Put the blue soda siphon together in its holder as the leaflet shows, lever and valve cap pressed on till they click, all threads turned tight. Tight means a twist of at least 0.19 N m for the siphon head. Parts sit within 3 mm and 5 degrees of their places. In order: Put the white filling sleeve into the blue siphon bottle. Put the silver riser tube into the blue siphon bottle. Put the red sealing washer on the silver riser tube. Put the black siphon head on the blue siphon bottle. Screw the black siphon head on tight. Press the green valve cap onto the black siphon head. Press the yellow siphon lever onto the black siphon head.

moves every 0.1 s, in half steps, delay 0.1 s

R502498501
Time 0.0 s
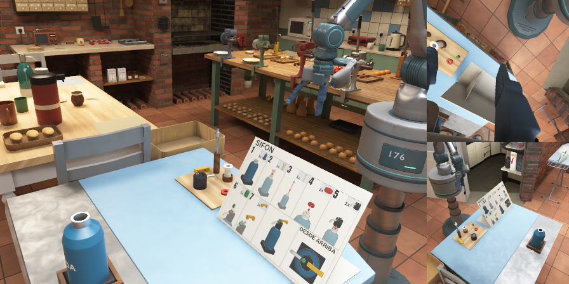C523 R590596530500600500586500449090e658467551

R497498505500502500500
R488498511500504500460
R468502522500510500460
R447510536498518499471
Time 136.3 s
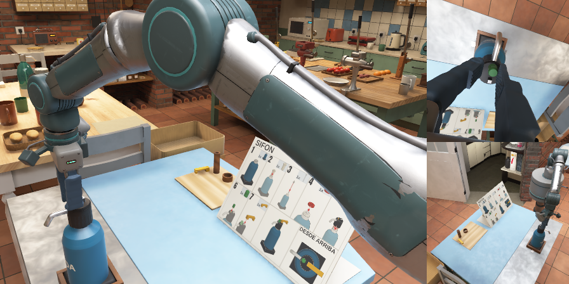C523 R423612413494599509444490582026e498514353

R502464501500504500500
R504464499498516499500
R505466495495534497500
R505472495493540498500
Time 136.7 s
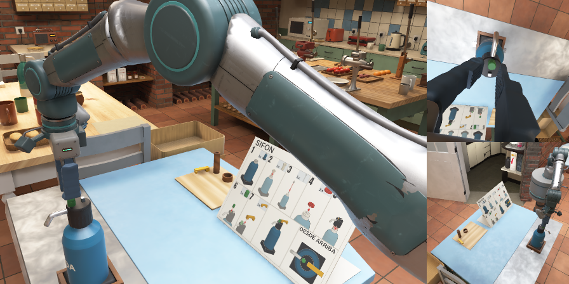C523 R422604413496600508455492589026e498513352

R505480497493534498500
R508488498496522499500
R506494499
hold
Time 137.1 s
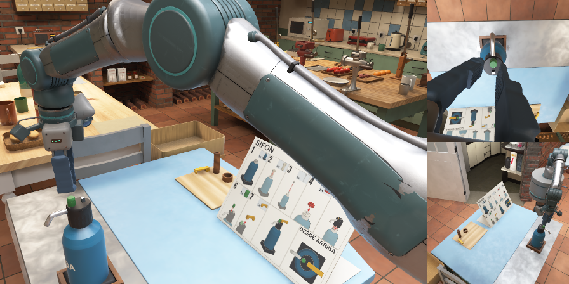C523 R423602413498600505471495595026e498514353

hold
hold
B499500500
B494500501
B487501503
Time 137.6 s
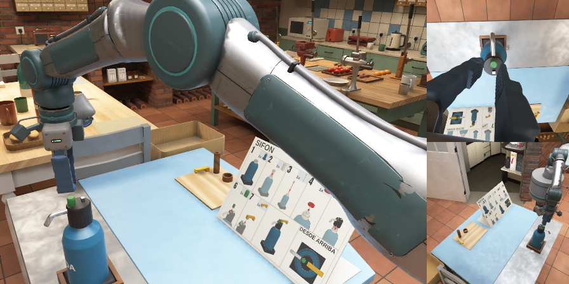C523 R423602413498600505470495595026e499514353

B480501504
B473502505
R504496499 B466502507
B460502508
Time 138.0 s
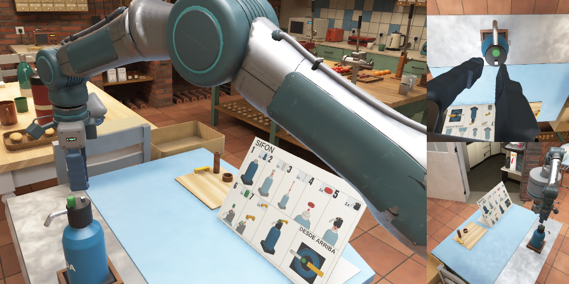C523 R432602416498600505469495595026e508514357

B455502509
B449503510
B444503511
B440503512
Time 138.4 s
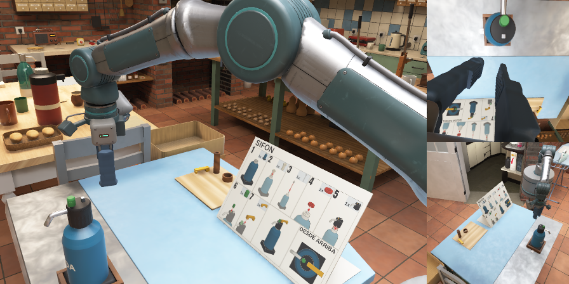C523 R447602422498600505466495594026e525514366

B436503513
B432504513
B430504514
B428504514
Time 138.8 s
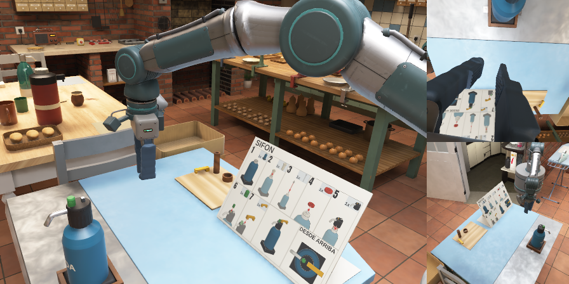C523 R467602431498600505462495592026e547514378

B427503514
B427503515
B427504515
B427504514
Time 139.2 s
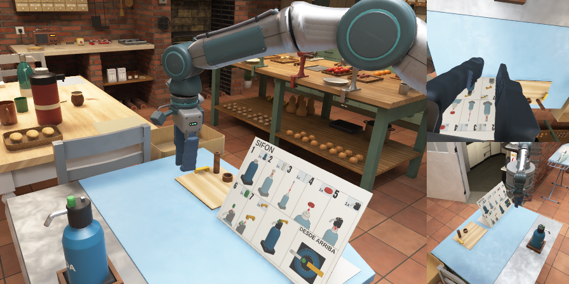C523 R486602441498600505459495591026e565514389

B429504514
B431503514
B434503513
B437503512
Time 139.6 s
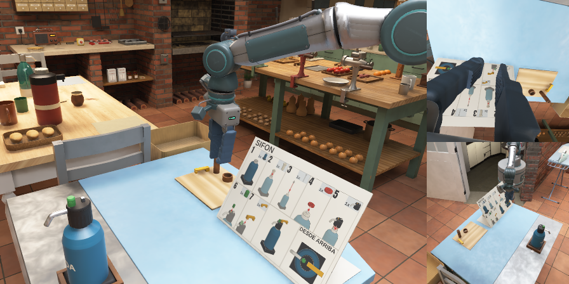C523 R507602452497600505455495589026e588514403

B441503512
B446503511
B451503510
B456503509
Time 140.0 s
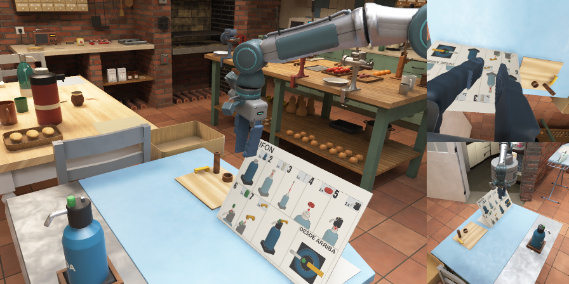C523 R523602462497600504452495588026e606514416

B462502507
B469502506
B476501505
B482501504
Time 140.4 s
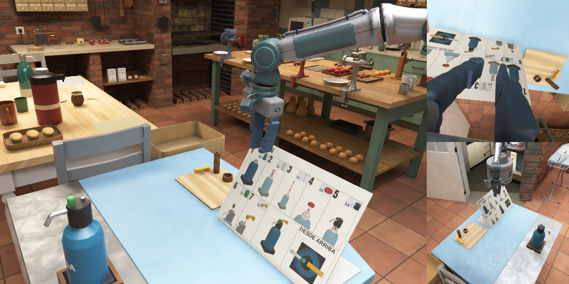C523 R534602469497600504450495586026e620514426

B489501502
B495500501
B497496501
B494490502
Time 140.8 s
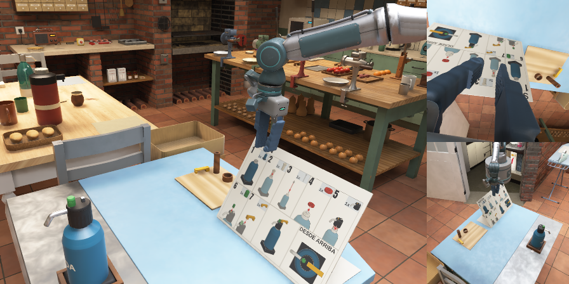C523 R536602470497600504450495586026e622514428

B489483504
B484477506
B479471508
B475465509
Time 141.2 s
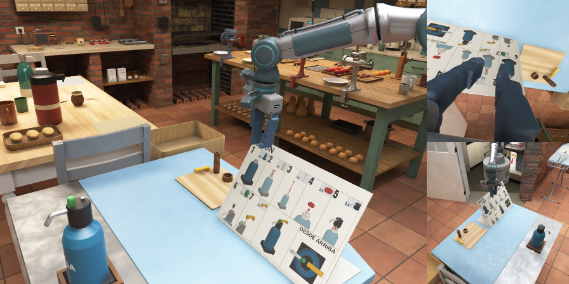C523 R533602477497600504448495586026e620514435

B471460510
B468456511
B465451512
B463447513
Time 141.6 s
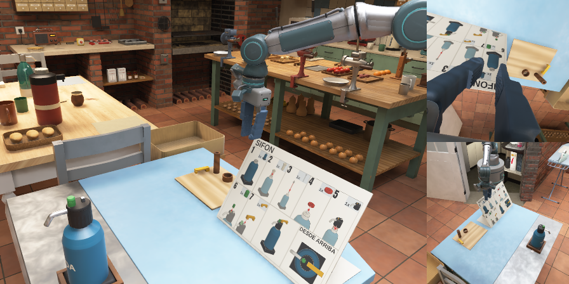C523 R526602495497600504445495584026e614514458

B461445514
B459443515
B458442515
B458441515
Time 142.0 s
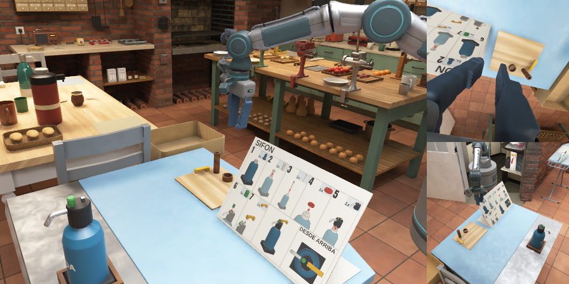C523 R517602514497600504442495581026e608514477

B458441515
B459443514
B461445514
B462447513
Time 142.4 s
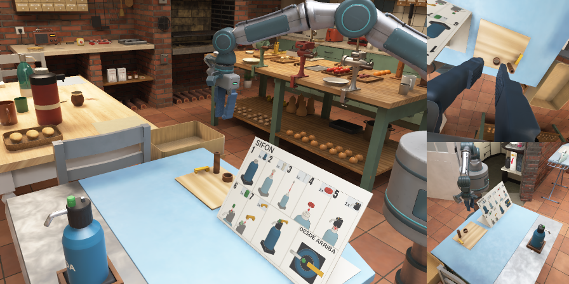C523 R506602538497600504438495578026e597514509

B464450513
B468455512
B471459510
B474464509
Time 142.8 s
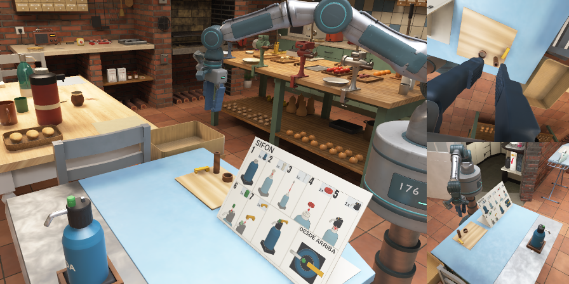C523 R497602555496600504436495576026e589514529

B478470508
B483477506
B488483504
B492489503
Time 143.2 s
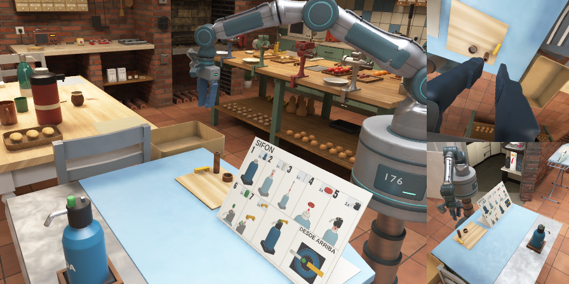C523 R492602563496600504434495575026e585513538

hold
hold
hold
hold
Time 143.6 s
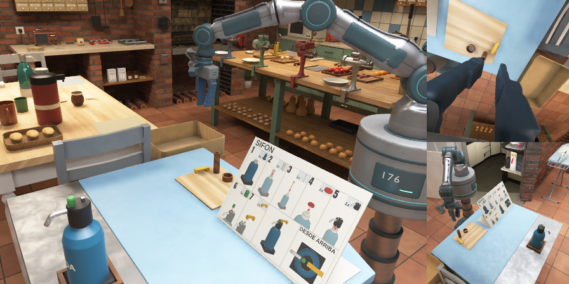C523 R491602564496600504434495575026e584513540

hold
hold
hold
hold
R501508504
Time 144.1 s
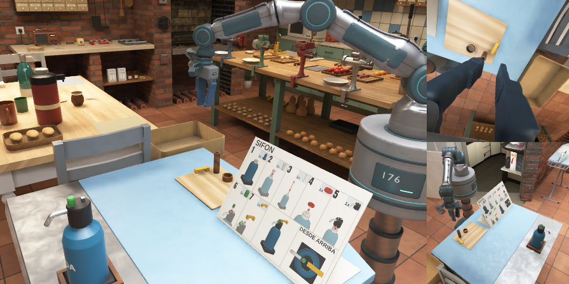C523 R491602565496600504434495575026e584514541

R496522509500502500500
R489546515500506500500
R484568520498508500500
R489594521498512499500
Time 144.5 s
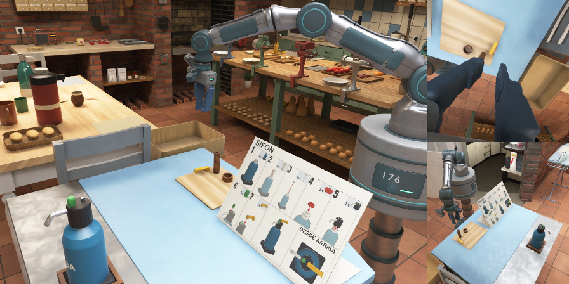C523 R489609567497600504436495577026e582519542

R493610522498516499500
R500620518498518499500
R510622514498518500500
R520620507498518500500
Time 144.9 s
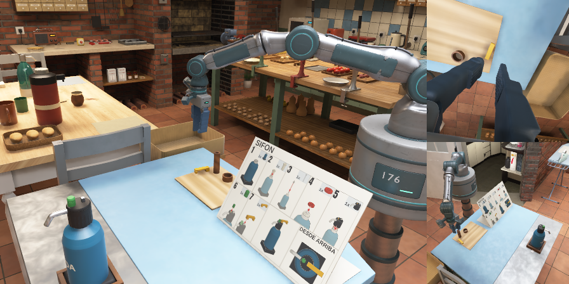C523 R488638571499600501447498585026e575541546

R527614502498518500500
R530600497498514500500
R528580495498510500500
R522554497500506500500
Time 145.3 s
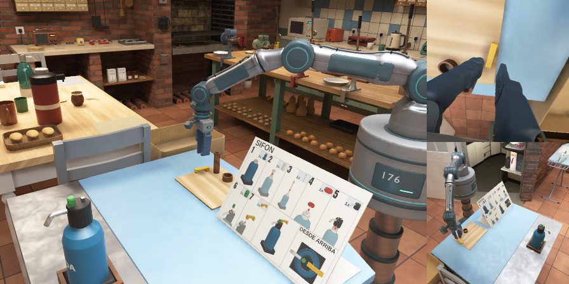C523 R492658571500600500456500590026e574548547

R516532498
R510512498
hold
hold
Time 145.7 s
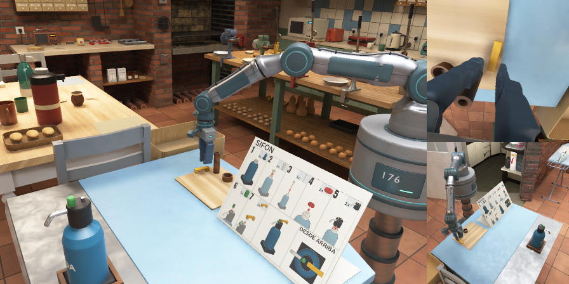C523 R495665571500600500457500590026e574551548

hold
R504504499
R503514497
R503524497
R503530497
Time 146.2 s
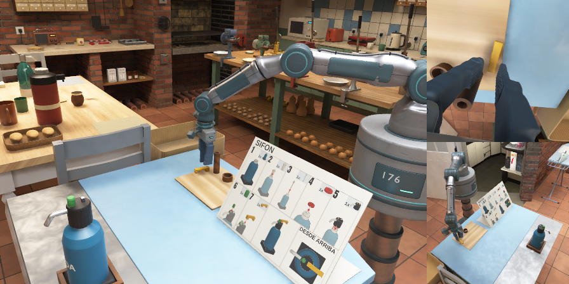C523 R495666570500600500457500590026e574553547

R503528497
R503520497
R505514497
R505510497500500500482
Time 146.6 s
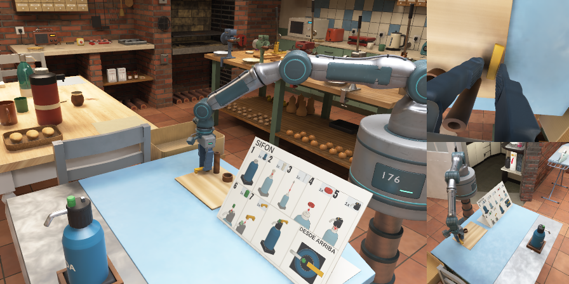C523 R494672570500600500457500590026e573558547

R504504499
hold
hold
hold
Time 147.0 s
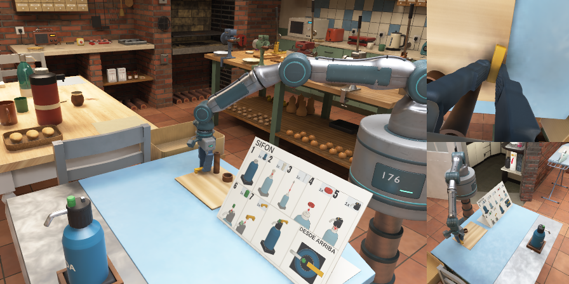C523 R495674569501600500457500590015e573560547

hold
R504494499
R504484499
R504468499
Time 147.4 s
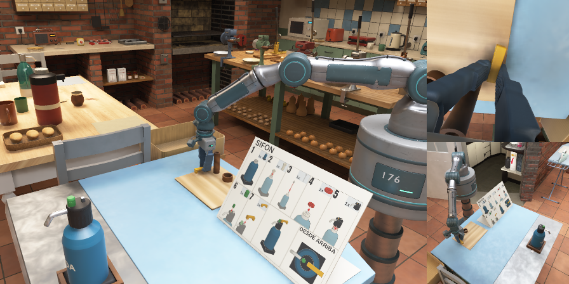C523 R495673569500600500457500590014e573559547

R504442501
R504416501
R504392501
R504378499
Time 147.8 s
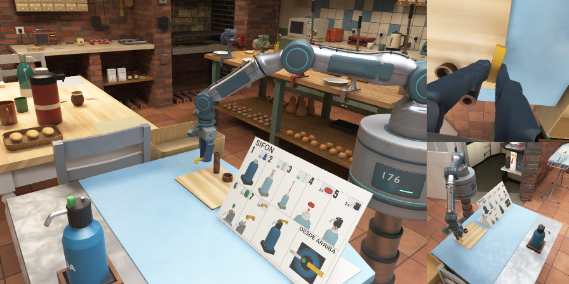C523 R495657570500600500457499590014e575544547

R504370499
R504368499
R504370501
R504376501498496500500
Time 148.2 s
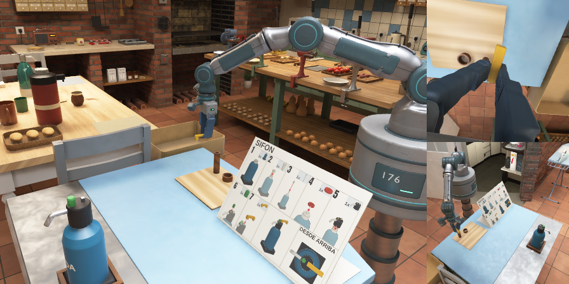C523 R495633569500600501457499590014e578530546

R504390501498482500500
R504404501500464498500
R504412499502436500500
R502412500500412500500
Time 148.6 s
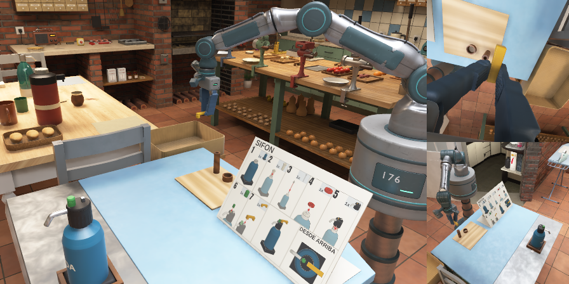C523 R495611570500600500440500580014e583518545

R504414499500400500500
R504420501500398500500
R504426501500396500500
R504428501500396500500
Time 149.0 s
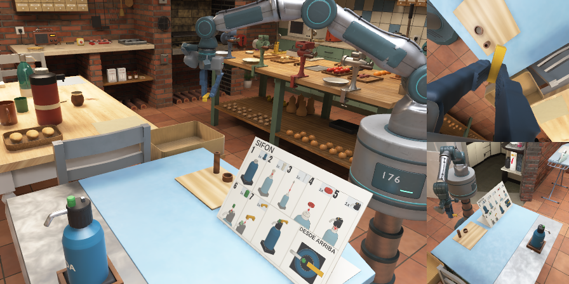C523 R495594569500600500402500519014e586512544

R504430501500394500500
R504432499500394500500
R504434499500396500500
R506436501500398500500
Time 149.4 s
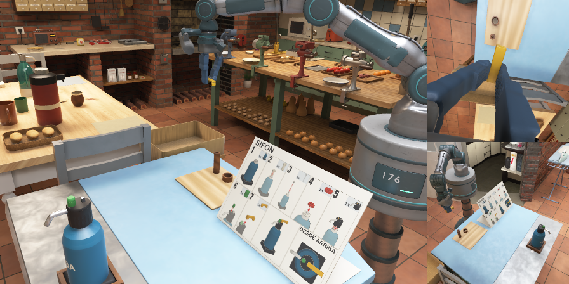C523 R495578569500600500423500436014e587510543

R506442501500408500500
R506450501500424500500
R504468499500446500500
R504486499500460500500
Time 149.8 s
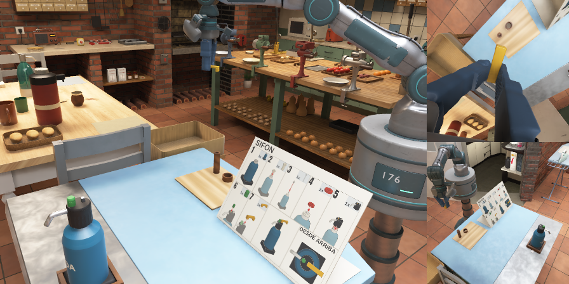C523 R495568570500600500467500406014e587510543

R506510501500458500500
R506528501500448500500
R504546501500430500500
R504558501500414500500
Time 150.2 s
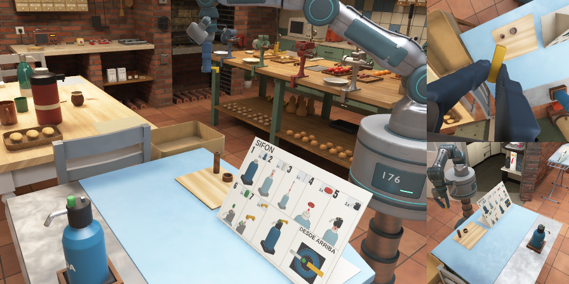C523 R495572569500600500503500400014e587510543

R504568501500404500500
R504572501500404502500
R504566499500420502500
R504554499500440500500
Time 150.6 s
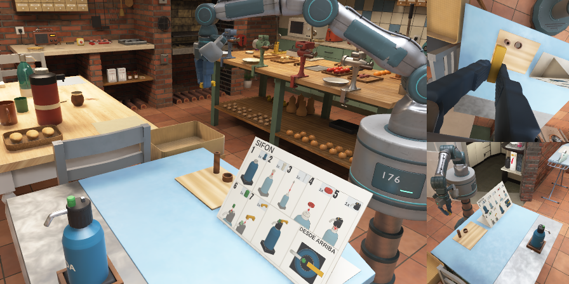C523 R495587570500600500566500425014e586511544

R504542501500456500500
R504532501500468500500
R504514501500484502500
R504502499
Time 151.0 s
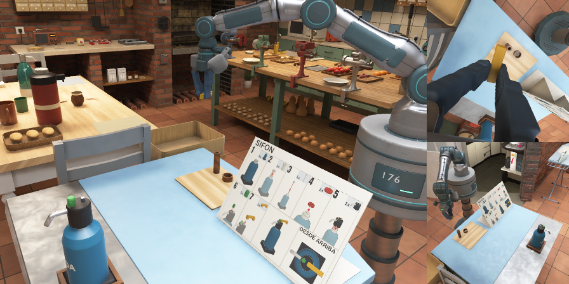C523 R495596570500600500585500448014e585513544

R504496499500500500500
hold
hold
hold
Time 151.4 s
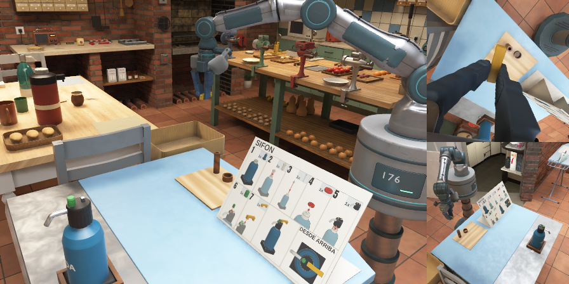C523 R495596569500600500586500448014e585513544

B502503499
B507509498
R506496499 B512516496
B517522495
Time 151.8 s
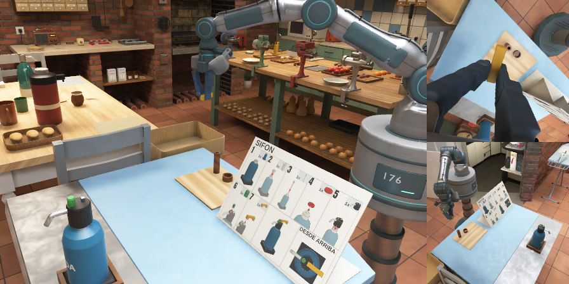C523 R496597568500600500585500448014e586513542

B521528494
B525534492
B530540490
B534544490
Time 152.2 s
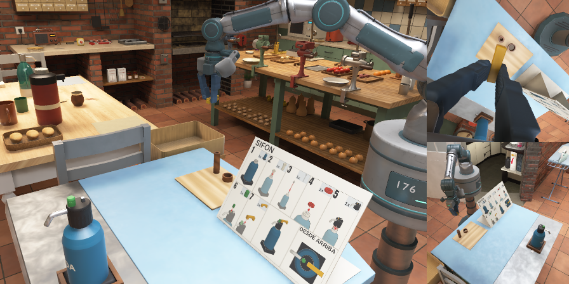C523 R502596556500600500584500446014e591513530

B536548489
B538551488
B541554487
B543556487
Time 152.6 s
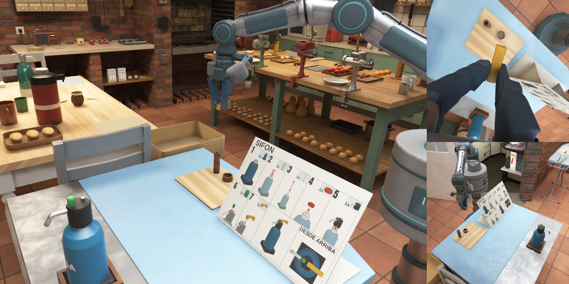C523 R512596537500600500582500443014e600513509

B544557487
B543558487
B543557486
B542556487
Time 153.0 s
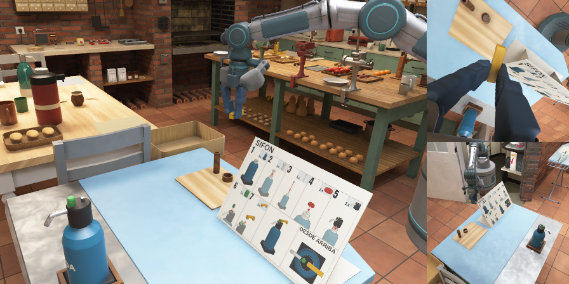C523 R522596514500600500580500440014e609513483

B541554488
B539551488
B536548488
B533544490
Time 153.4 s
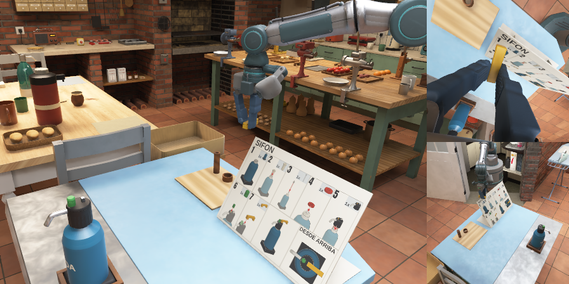C523 R531596493500600500578500437014e616513458

B530539491
B526533492
B521528493
B516522495
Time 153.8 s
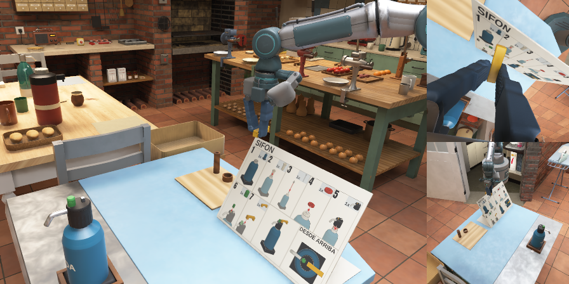C523 R537596478500600500576500435014e621513439

B511516497
B507509498
hold
B505500499
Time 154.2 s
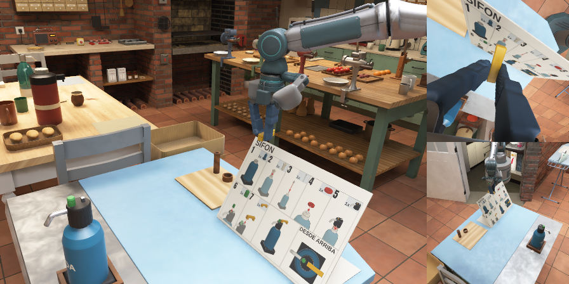C523 R539596472500600500575500434014e624513431

B511499498
B519498496
B526497495
B532497494
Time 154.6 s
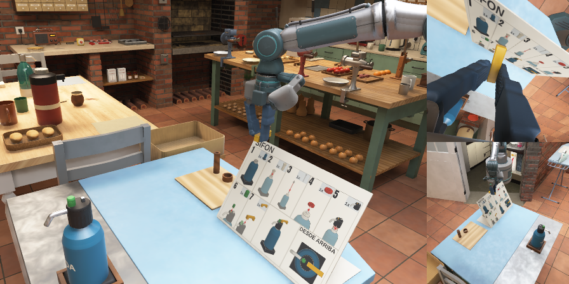C523 R535596470500600500575500434014e620513429

B538497492
B544497491
B550496491
B555496490
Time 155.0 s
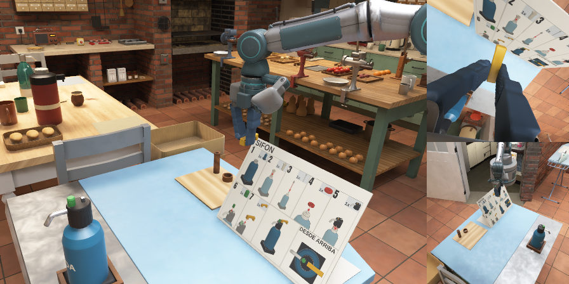C523 R524596462500600500573500432014e609513420

B559495489
B563495488
B567495487
B569494486
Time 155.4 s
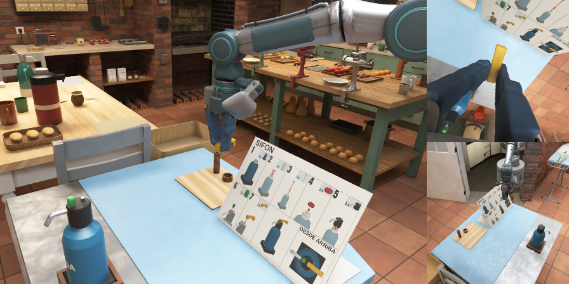C523 R507596451500600500571500429014e591513407

B571494486
B573494487
B573494486
B573494486
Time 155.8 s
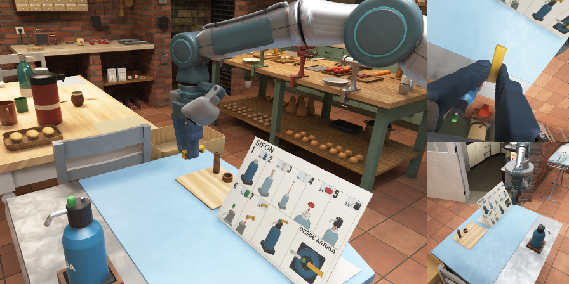C523 R483596438500600500567500426014e563513388

B573494486
B571494486
B569494487
B566495488
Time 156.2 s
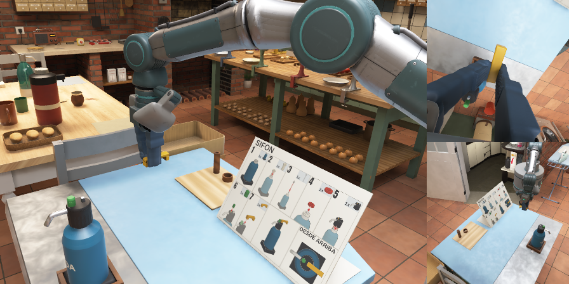C523 R462596427500600500564500423014e539513373

B563495488
B559495488
B554496489
B549496491
